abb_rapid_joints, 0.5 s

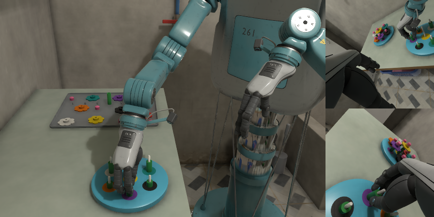R joints 49 3 -41 56 24 -53 8, 611 -47 829, 0 0 -100, 91 42 0, 9, tips 14 34 124, 24 58 125, 6 58 126. L joints 37 29 -47 139 17 -113 58, 388 132 990, 0 0 -100, -100 0 0, 96, tips 15 12 123, 21 -106 124, 4 -106 125. Torso joints 353. Base. Camera 931 357 1290, -65 -61 -44, -69 72 2
T_ROB_R: MoveAbsJ [48.7,2.8,-41.2,56.2,23.6,-53.5,7.8], vmax, fine, tool0;
T_ROB_R: g_MoveTo 9.1;
T_ROB_R: Set_thumb [14.3,33.9,124.3];
T_ROB_R: Set_index [23.8,58.1,125.3];
T_ROB_R: Set_middle [6.0,57.7,125.7];
T_ROB_L: MoveAbsJ [37.4,29.3,-46.7,139.0,17.2,-112.8,58.4], vmax, fine, tool0;
T_ROB_L: g_MoveTo 96.0;
T_ROB_L: Set_thumb [15.2,12.0,123.1];
T_ROB_L: Set_index [21.2,-105.7,124.2];
T_ROB_L: Set_middle [4.1,-106.2,125.3];
Set_torso [352.7];
Set_base [0.0,0.0,0.0];

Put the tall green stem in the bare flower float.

T_ROB_R: g_MoveTo 25.1;
T_ROB_R: Set_thumb [15.2,26.6,124.3];
T_ROB_R: Set_index [23.9,66.8,125.2];
T_ROB_R: Set_middle [6.0,67.4,125.7];
Set_base [0.0,-0.1,0.0];
